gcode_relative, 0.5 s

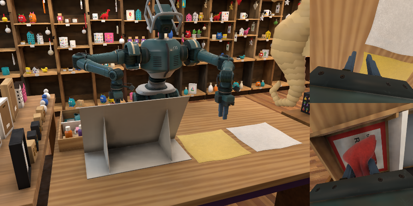R 323 -364 59, -1 -1 -100, 100 -2 -1, 31. L 608 132 71, 0 -1 -100, 100 -1 0, 30. Base. Camera 1633 -565 560, -90 29 -33, 31 95 -1

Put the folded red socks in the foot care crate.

T1 G91 G1 X0.3 Y4.6 Z-23.9 A0.0 B0.0 C0.0 S31.2
